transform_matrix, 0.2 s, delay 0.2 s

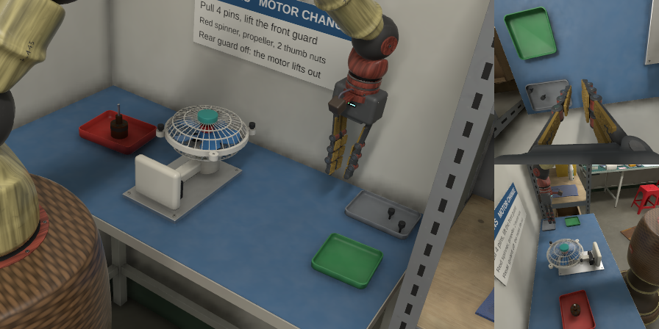R 699 -155 911, -1 4 -100, -10 99 4, 22. Base. Camera -216 -705 1565, 63 56 -54, 70 -71 9
matrix: -0.995 -0.104 -0.013 0.699 -0.104 0.994 0.035 -0.155 0.009 0.037 -0.999 0.911; gripper: 0.022
base: 0.000 0.000 0.000

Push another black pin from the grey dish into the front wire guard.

matrix: -0.984 -0.177 -0.005 0.750 -0.177 0.984 0.023 -0.237 0.001 0.023 -1.000 0.879
